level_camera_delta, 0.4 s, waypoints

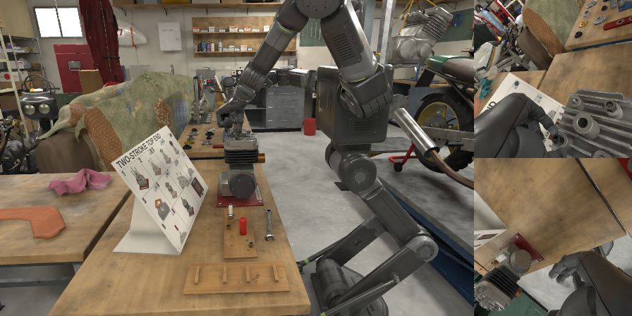R -13 234 1339, 24 0 -97, -2 100 -1, 66, tips 15 6 124, 24 87 125, 6 88 126, -10 40 66, -21 39 59. L -20 244 962, 0 100 0, 77 0 -64, 9, tips 15 -30 125, 16 -64 125, 7 -43 74, -10 -40 66, -21 -39 59. Base. Camera 499, -1 33 94, 100 2 0

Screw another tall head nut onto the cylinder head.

R500500501500500500501t499499500m500500500r500500499l500500500 L500499502500423500501t500500500i500500500m500500500r500500499l500500500 B500500500
